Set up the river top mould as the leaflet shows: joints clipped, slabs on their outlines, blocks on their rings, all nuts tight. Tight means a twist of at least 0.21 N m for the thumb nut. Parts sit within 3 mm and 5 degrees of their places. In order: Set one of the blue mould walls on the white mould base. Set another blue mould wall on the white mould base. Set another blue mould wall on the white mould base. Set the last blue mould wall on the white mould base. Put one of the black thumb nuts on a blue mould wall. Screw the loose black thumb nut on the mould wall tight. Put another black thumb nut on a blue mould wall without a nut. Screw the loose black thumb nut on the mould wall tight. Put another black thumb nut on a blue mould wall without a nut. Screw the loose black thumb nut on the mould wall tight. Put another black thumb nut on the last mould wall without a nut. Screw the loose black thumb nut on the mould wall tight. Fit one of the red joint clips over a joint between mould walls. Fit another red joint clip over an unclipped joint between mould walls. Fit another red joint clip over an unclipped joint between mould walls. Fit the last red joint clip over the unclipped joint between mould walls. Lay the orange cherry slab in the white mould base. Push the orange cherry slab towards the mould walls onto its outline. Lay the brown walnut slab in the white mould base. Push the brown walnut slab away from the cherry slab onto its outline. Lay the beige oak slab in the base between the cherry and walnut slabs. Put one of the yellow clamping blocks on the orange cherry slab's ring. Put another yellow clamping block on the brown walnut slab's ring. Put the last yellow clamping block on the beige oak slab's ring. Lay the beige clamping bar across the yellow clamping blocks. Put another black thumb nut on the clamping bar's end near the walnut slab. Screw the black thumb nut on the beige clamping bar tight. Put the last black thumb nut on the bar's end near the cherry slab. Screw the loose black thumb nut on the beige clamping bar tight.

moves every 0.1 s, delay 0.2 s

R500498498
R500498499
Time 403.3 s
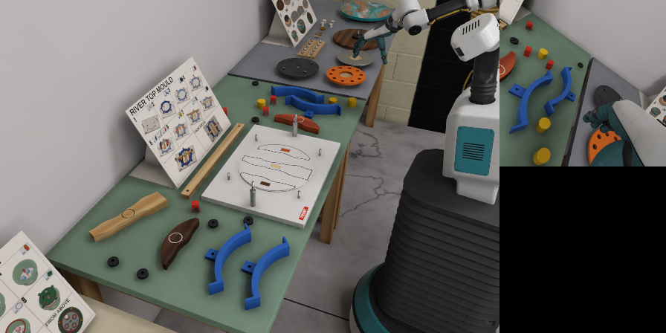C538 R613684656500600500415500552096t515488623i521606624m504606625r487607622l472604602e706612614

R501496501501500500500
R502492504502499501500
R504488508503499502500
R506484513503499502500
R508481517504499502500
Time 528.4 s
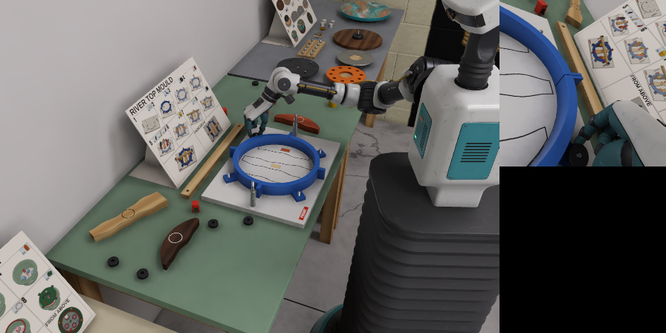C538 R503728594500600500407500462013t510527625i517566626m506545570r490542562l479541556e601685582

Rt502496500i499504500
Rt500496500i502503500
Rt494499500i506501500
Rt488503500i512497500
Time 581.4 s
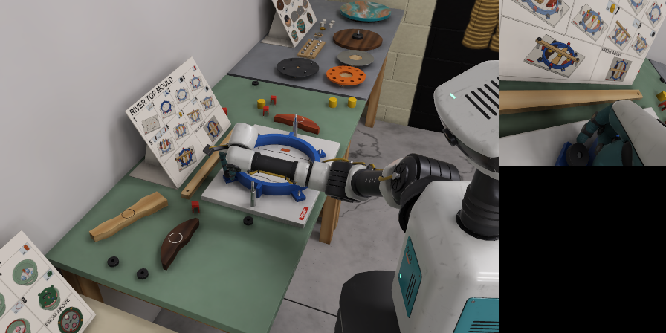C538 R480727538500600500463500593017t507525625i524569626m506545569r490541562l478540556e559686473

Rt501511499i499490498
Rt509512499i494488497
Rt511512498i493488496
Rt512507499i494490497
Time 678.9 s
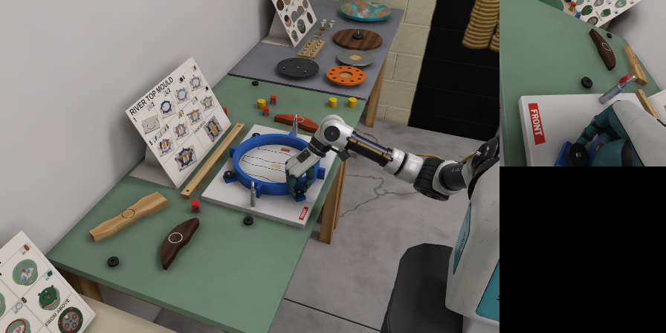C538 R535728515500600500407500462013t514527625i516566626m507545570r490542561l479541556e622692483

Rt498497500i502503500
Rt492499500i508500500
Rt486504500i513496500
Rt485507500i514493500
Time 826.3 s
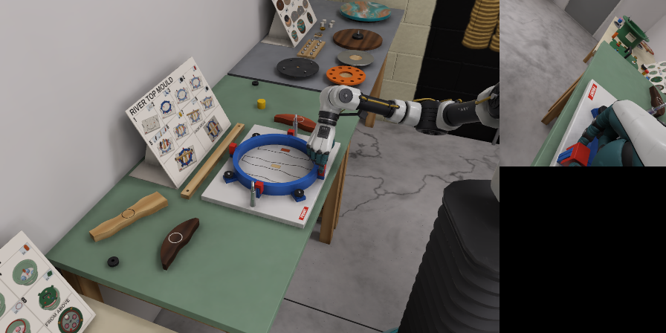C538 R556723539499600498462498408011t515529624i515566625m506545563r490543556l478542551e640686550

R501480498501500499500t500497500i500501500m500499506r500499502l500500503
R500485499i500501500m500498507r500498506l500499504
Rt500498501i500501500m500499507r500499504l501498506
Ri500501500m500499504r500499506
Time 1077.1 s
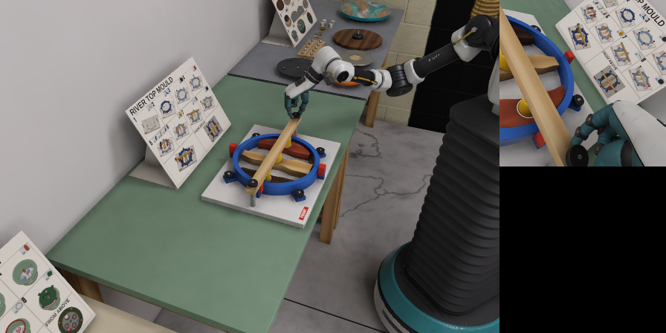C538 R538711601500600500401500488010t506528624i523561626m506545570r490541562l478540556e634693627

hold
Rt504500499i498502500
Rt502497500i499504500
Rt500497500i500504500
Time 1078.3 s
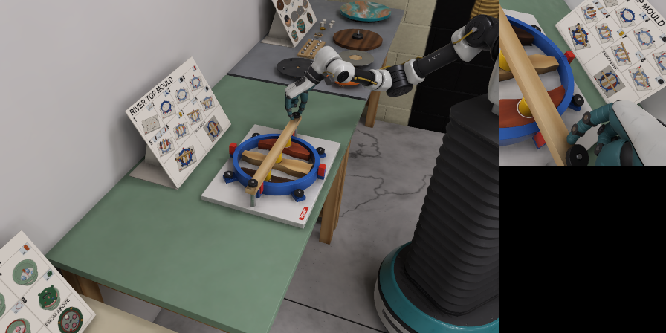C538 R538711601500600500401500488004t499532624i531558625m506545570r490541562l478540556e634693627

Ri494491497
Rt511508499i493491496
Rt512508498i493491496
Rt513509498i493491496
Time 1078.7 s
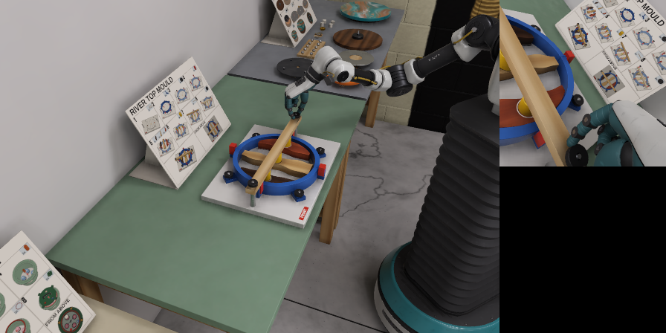C538 R538711602500600500401500488005t501531624i529558625m506545570r490541562l478540556e634693627

Rt514510497i493491496
Ri493490496
Rt513512497i494489496
Rt511514496i496488496
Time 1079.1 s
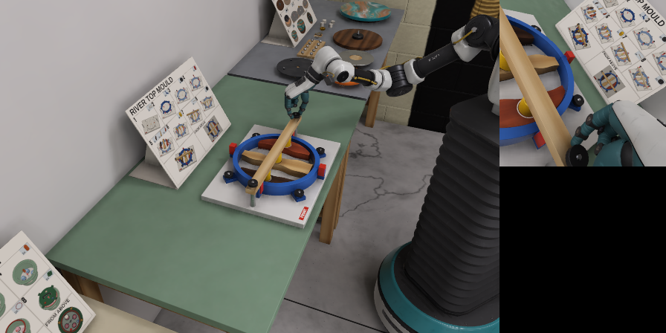C538 R538711601500600500401500488011t506527624i522562626m506545570r490541562l478540556e634693627

Rt506501499i497500499
Rt503498499i498503499
Rt502497500i500504500
Rt498498500i503503500
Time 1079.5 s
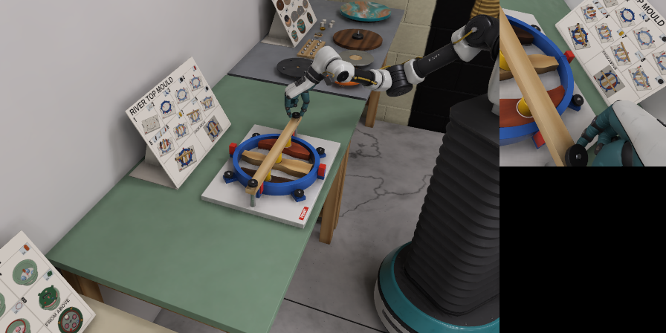C538 R538711602500600500401500488016t513524624i515565625m506545570r490541562l478540556e634693627

Rt492501500i509500500
Rt486505500i514496500
Rt485508500i513492500
Rt491508500i507492500
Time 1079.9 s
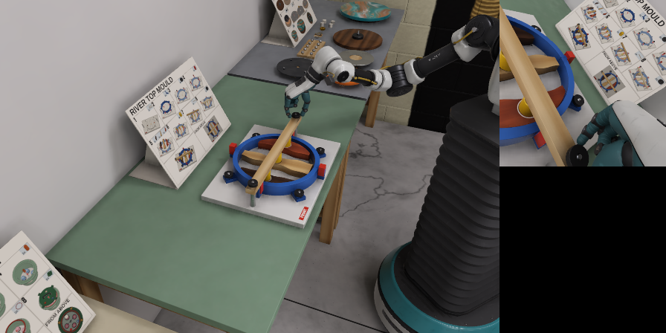C538 R538711601500600500401500488018t509523624i521568625m506545570r490541562l478540556e634693627

Rt501510499i499490498
Rt509512499i494488497
Rt511512498i493488496
Rt512508500i494490497
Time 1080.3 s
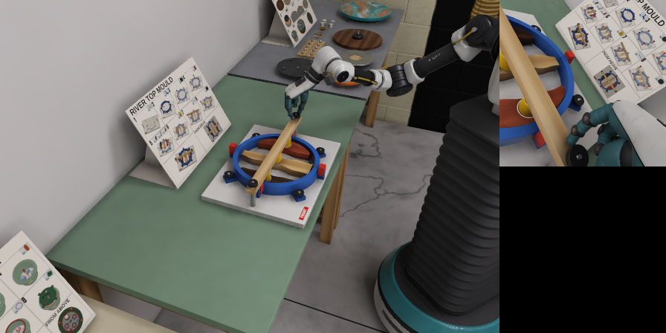C538 R538711601500600500401500488004t499532624i530558625m506545570r490541562l478540556e634693627

Rt512508499i494491496
Rt512508499i493491496
Rt513508498i493491496
Rt514509497i493490496
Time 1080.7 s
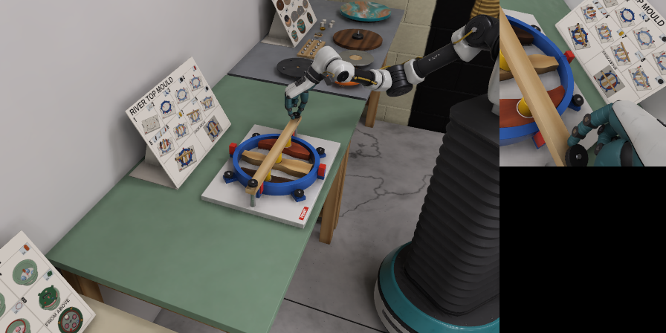C538 R538711602500600500401500488007t502530624i528560625m506545570r490541562l478540556e634693627

Ri493489496
Rt513512497i494488496
Ri496488496
Rt508514496i498488496
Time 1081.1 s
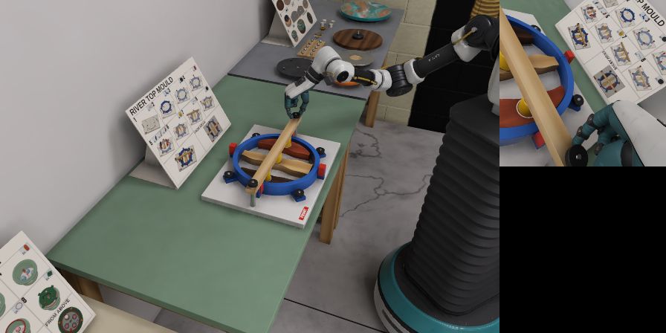C538 R538711602500600500401500488013t509526624i520563626m506545570r490541562l478540556e634693627

Rt503499499i498502499
Rt501496499i499504499
Rt499496500i501504500
Rt494499500i506502500
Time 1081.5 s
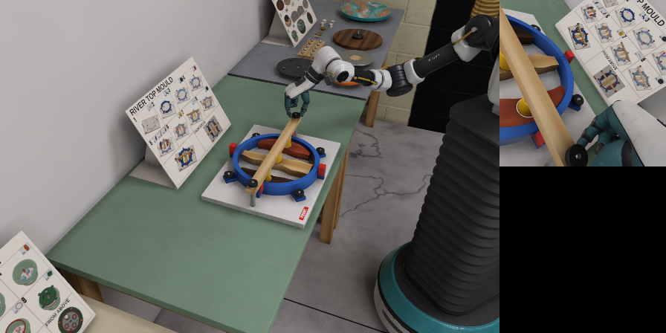C538 R538711602500600500401500488015t514525624i515565625m506545570r490541562l478540556e634693627

Rt488503500i512498500
Rt485507500i514493500
Rt489508500i510492500
Rt497509500i502491499
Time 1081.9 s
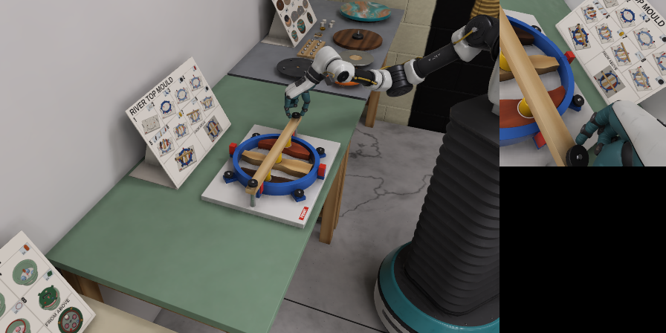C538 R538711601500600500401500488017t506524624i525567625m506545570r490541562l478540556e634693627

Rt506511500i496489498
Rt510513499i493487497
Rt511508499i494491497
Rt511507499
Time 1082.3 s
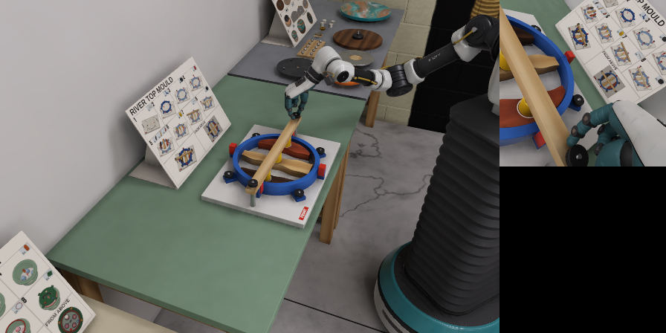C538 R538711601500600500401500488004t500532624i530557625m506545570r490541562l478540556e634693627

Rt512507499i494492496
Rt512508498i494491496
Rt512509498i493491496
Rt512510497i493491496
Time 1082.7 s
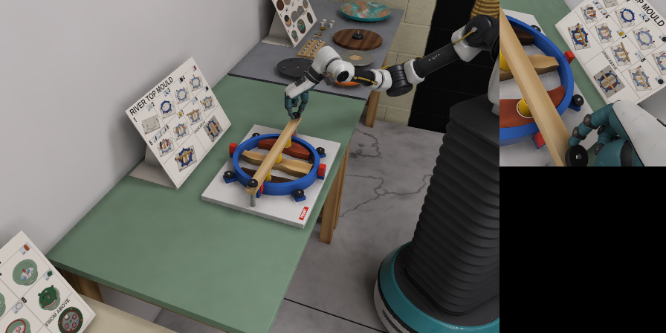C538 R538711602500600500401500488008t504530624i526560625m506545570r490541562l478540556e634693627

Rt512511497i494490496
Rt511512496i495489496
hold
Rt504500500i497501500
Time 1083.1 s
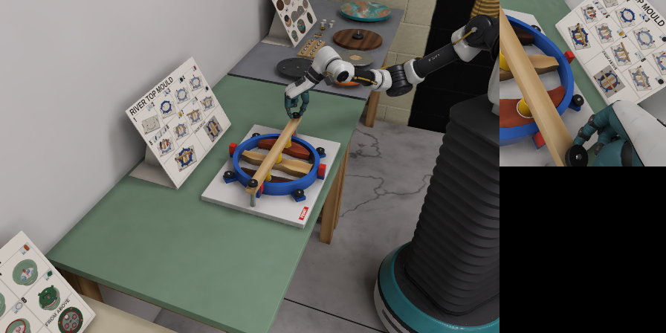C538 R538711602500600500401500488012t510526625i519563626m506545570r490541562l478540556e634693627

Rt502497500i499504500
Rt501496500i500505500
Rt497498500i504503500
Rt490501500i510500500
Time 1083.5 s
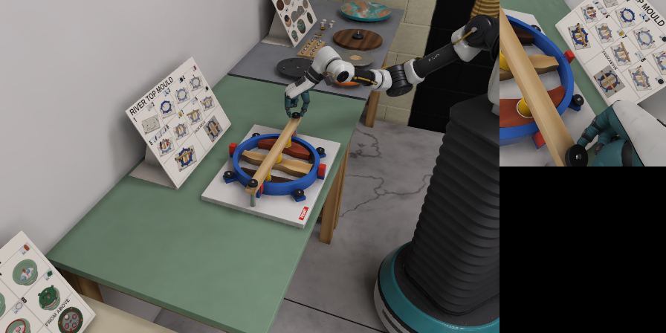C538 R538711601500600500401500488016t515524624i516566626m506545570r490541562l478540556e634693627

Rt485505500i514495500
Rt486508500i513492500
Rt494509499i506492499
Rt503511499i498490498
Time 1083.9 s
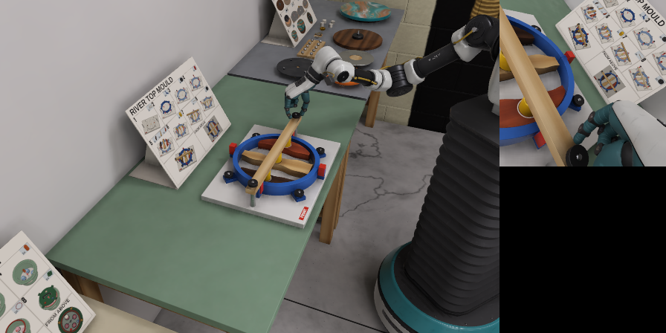C538 R538711601500600500401500488013t500526625i530564626m506545570r490541562l478540556e634693627

Rt509512499i493488497
Rt511508500i493490498
Ri494491497
Rt511507499i494492497
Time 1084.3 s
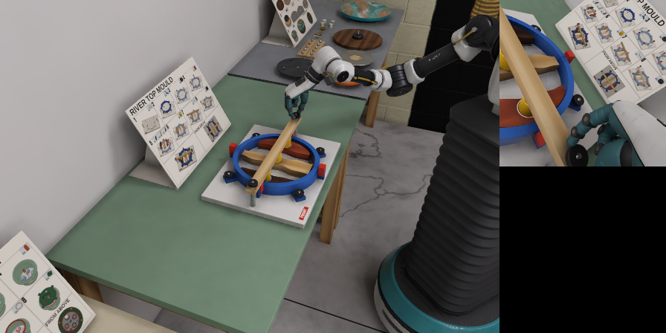C538 R538711601500600500401500488003t501533624i529557625m506545570r490541562l478540556e634693627

Rt511508498i494492496
Rt512508498i493492496
Rt512509497i493491496
Rt513511497i494490496
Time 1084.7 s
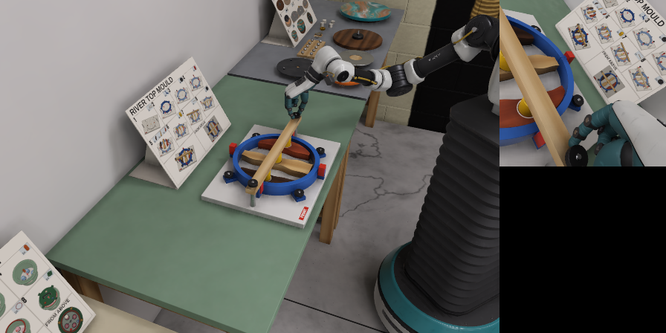C538 R538711601500600500401500488007t503530624i526560626m506545570r490541562l478540556e634693627

Rt512512496i495489496
Ri496489496
Rt505500499i496501499
Rt503498500i498503500
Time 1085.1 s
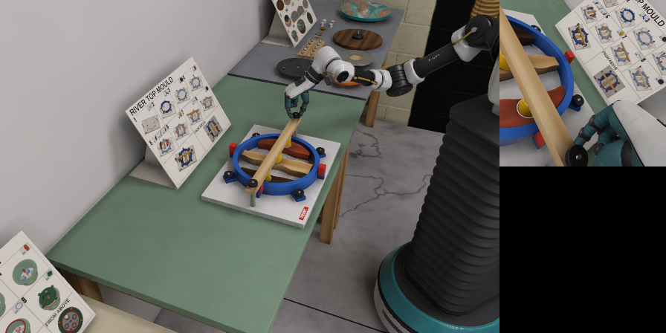C538 R538711601500600500401500488013t511526624i518563626m506545570r490541562l478540556e634693627

Rt501497500i499505500
Rt499497500i502503500
Rt492499500i507501500
Rt486503500i513497500
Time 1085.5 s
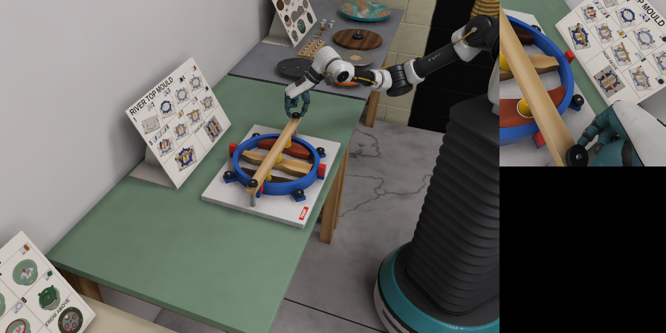C538 R538711601500600500401500488018t515523624i515567625m506545570r490541562l478540556e634693627

Rt485508500i514493500
Rt490509500i509492500
Rt499510500i501491499
Rt508512499i495488497
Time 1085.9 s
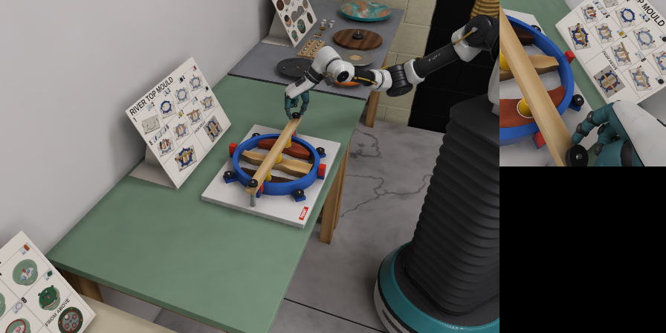C538 R538711601500600500401500488012t500527624i530563626m506545570r490541562l478540556e634693627

Rt511512498i493487496
Rt511507499i494491497
Rt511507499i494491497
Rt511507499i493492496
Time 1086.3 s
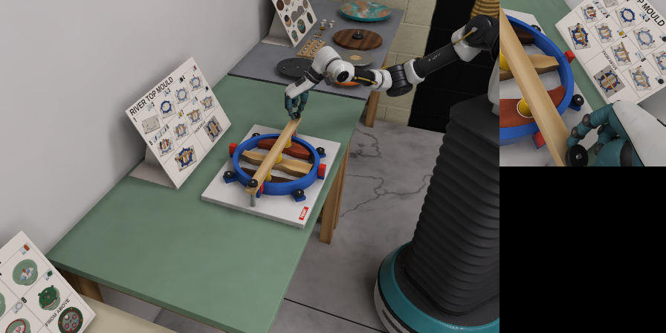C538 R538711602500600500401500488003t500533624i530557625m506545570r490541562l478540556e634693627

Rt512508498
Rt513509498i493491496
Rt513510497i493491496
Rt513511497i494490496
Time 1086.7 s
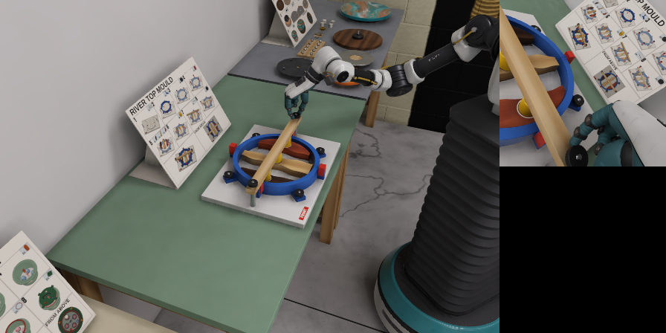C538 R538711601500600500401500488009t504528624i524561626m506545570r490541562l478540556e634693627

Rt512513496i496489496
Ri498488496
Rt504500500i497501500
Rt502497500i498504500
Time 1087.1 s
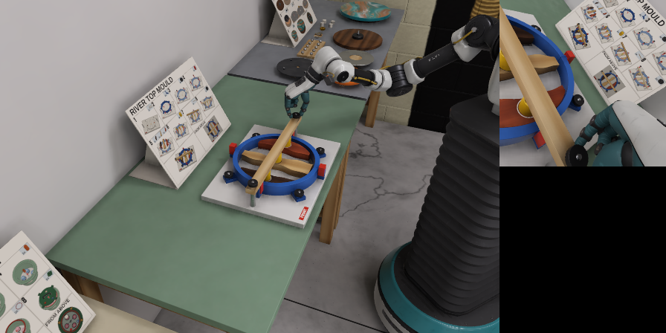C538 R538711602500600500401500488014t512525624i517563626m506545570r490541562l478540556e634693627

Ri500504500
Rt496499500i505502500
Rt489502500i511499500
R501499500t485506500i514494500
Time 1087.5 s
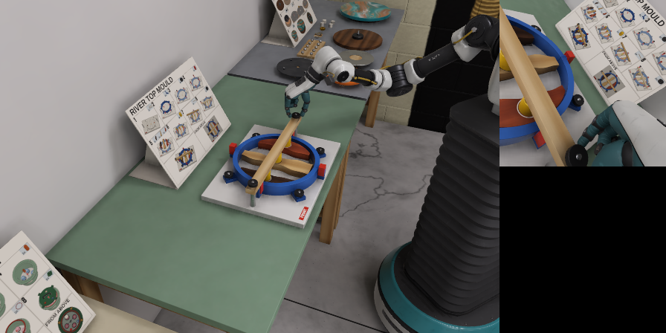C538 R538711601500600500401500488018t514523624i516567626m506545570r490541562l478540556e634693627

Rt487508499i512493499
Rt496509499i505492499
Rt504511499i497490498
Rt510512499i493487497
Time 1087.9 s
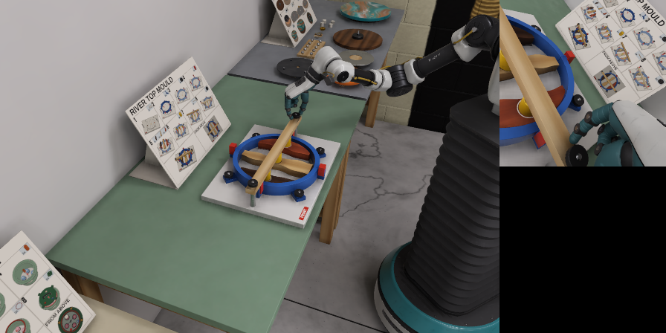C538 R538711601500600500401500488008t498530624i532560625m506545570r490541562l478540556e634693627

Rt511508500i493490497
Rt511508500
Rt511508499i493491496
Rt512508498
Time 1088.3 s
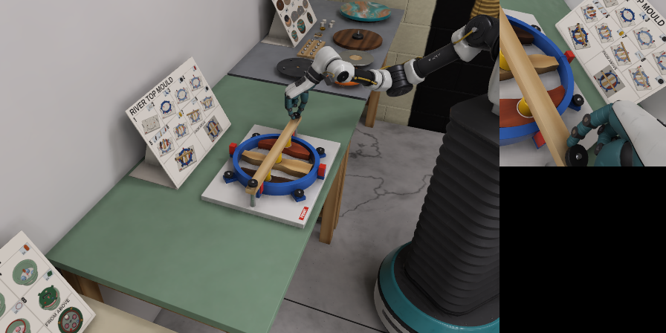C538 R538711601500600500401500488005t501532624i529558625m506545570r490541562l478540556e634693627

Rt513509498i493491496
Rt513510497i493490496
Rt513511497i493490496
Rt513513497i495489496
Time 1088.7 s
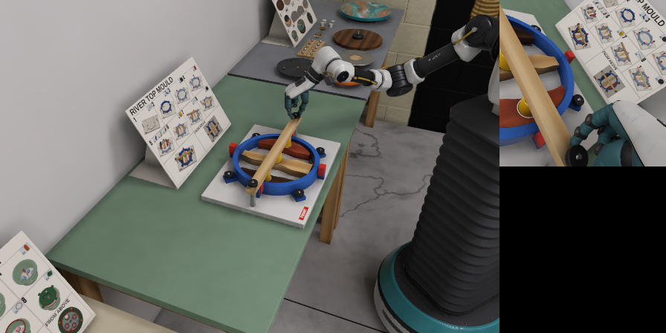C538 R538711601500600500401500488011t505527624i523562626m506545570r490541562l478540556e634693627

Rt511514496i497488496
Rt505501499i497500499
Rt503498499i499503499
Rt502496500i500504500
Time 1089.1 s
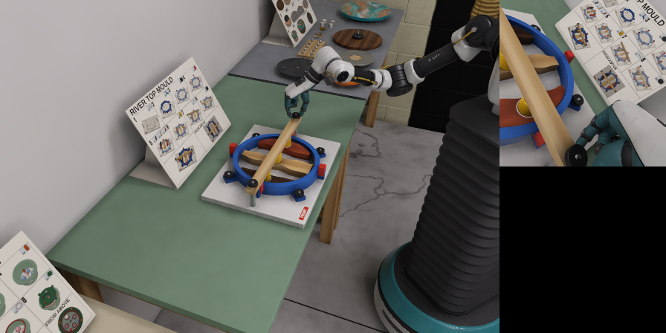C538 R538711602500600500401500488014t513525624i515564626m506545570r490541562l478540556e634693627

Rt499498500i503503500
Rt492501500i509500500
Rt486505500i513496500
Rt485508500i513493500
